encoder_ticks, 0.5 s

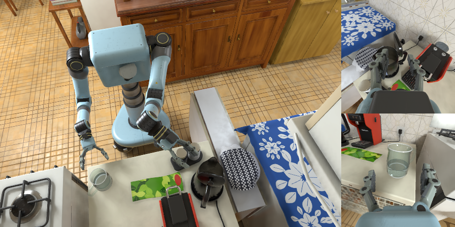R joints 6 13 122 24 -37 163, 588 -233 833, 96 23 -13, 25 -96 14, 104. L joints 80 -19 60 -54 -86 41, 775 205 1085, 66 59 -46, 69 -72 7, 50. Torso joints 272. Camera 1100 77 1948, -54 10 -84, 22 97 -3
2121,2193,3433,2325,1630,3904,104,2958,1832,2734,1428,1071,2517,50,272

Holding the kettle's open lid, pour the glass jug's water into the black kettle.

2130,2198,3450,2317,1616,3920,104,2972,1829,2744,1426,1060,2507,50,256
